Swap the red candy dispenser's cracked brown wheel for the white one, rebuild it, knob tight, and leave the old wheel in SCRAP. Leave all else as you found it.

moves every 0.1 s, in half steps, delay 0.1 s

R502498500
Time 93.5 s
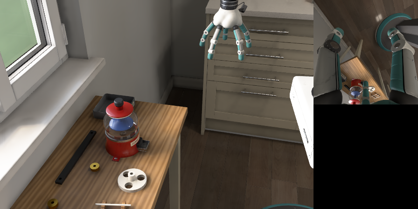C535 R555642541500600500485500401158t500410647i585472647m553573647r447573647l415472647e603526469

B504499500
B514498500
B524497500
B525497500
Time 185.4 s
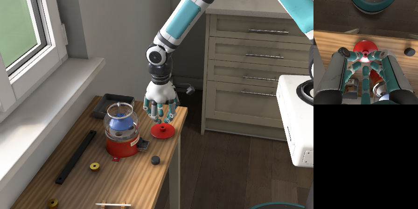C535 R495684492500600500410500457030t500474645i521493644m513517644r487518644l479493645e556542469

R502528502t500503499i495502499m497496499r503496499l505502498
R502538502t500501500i499500500m500500501r500500501l501500500
R502538502t500502500i498500500m499499500r501499500l501500500
R502528500t500505501i497501501m498498501r502498501l502501501
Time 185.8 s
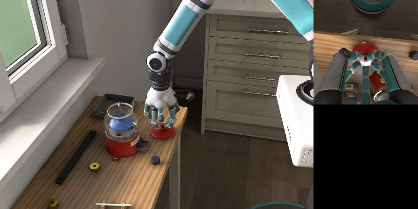C535 R495689492500600500410500457030t500475646i521493646m513518646r487518646l479493645e552545471

R502516500t500509501l503501501
R502508500t500505500i496502500m497496500r503496500l504501500
Rt500505500i495502500m497496500r503496500l505501500
Rt500501500i495502500m497496500r501498500l505502500
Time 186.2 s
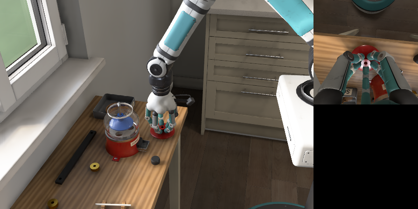C535 R495694492500600500410500457022t500482647i518494647m511516647r489516647l481494647e550548472

Rt500504498i496501498m497496498r503496498l504501498
Rt500512493i486505491m491487491r509486491l514505491
Rt500519488i476508482m485479482r515478482l524508482
Rt500521487i474509481m484477480r517476480l526509481
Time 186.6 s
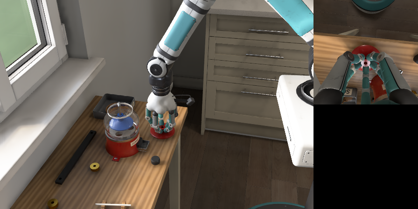C535 R495694491500600500410500457018t500483646i515495646m510514646r490515647l484495646e550548472

Rl526508481
R500488502i476509483m485478482r515477481
R500472502
R500450500r515476481
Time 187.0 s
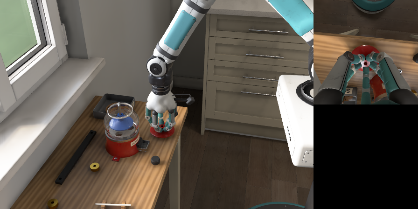C535 R495693492500600500410500457016t500484646i514495645m509513645r491514646l484495646e550547472

R500428498
R495412497
R491406496
R484406493
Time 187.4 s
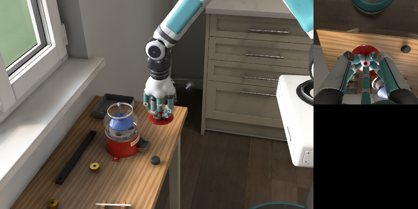C535 R494676491500600500410500457016t500484646i514495645m509513645r491514646l484495646e558540468

R475408488
R465414484500498500500
R456420482i477510483r514476481
R447430475
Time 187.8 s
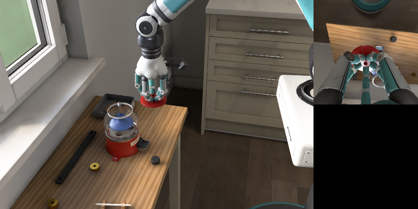C535 R487657488500600500410500456016t500484646i514495645m509513645r491514646l484495646e566534464

R433442470
R427458467
R422474465
R431490470
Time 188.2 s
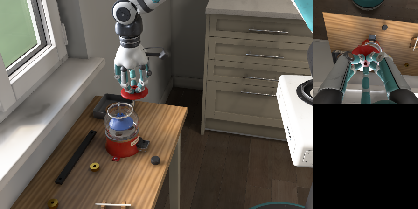C535 R472645481500600500410500456016t500484646i514495645m509513645r491514646l484495646e562536461

R449506477m486478482r513475481l526507481
R471514487
R491516496
R500510502
